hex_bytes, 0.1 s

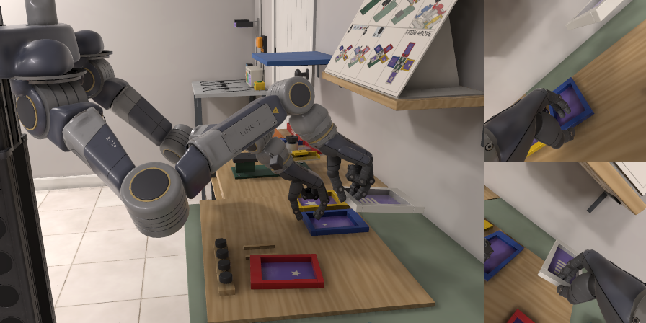R 203 350 866, 5 100 1, 99 -5 14, 7, tips 14 34 125, 24 56 126, 6 57 126, -11 43 56, -22 41 51. L 151 476 1055, 5 100 1, -99 5 -11, 27, tips 15 -26 124, 24 -68 125, 6 -68 125, -10 -40 66, -22 -39 60. Base. Camera 517, -1 31 95, 100 2 0

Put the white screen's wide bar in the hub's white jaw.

800800800800800800FFF8008008008008008008008008008008008008008008007F9802844800800800C047FD7D88027FE8177FF80081C7FF800800800800800800800800800
